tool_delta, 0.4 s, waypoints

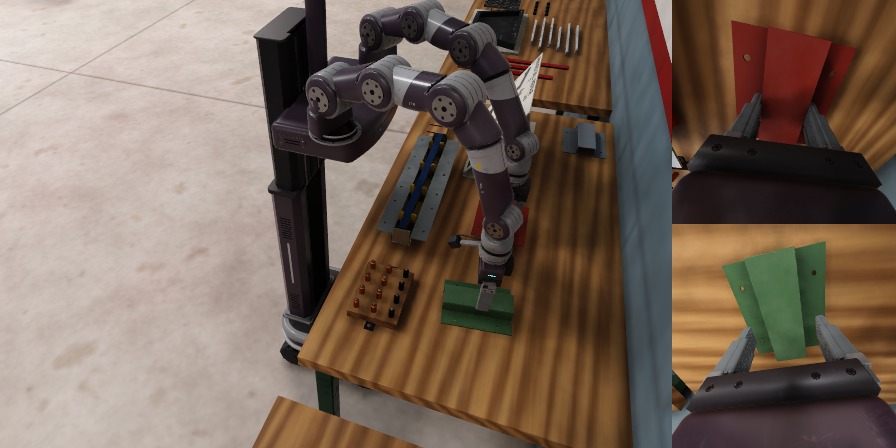R 330 912 740, 0 100 0, 24 0 97, 84. L 442 907 1006, 0 100 0, 93 0 -36, 57. Base. Camera 1855, -2 68 73, 100 2 0

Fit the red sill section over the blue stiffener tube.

R501500500 L535435425500500500490 B500500500
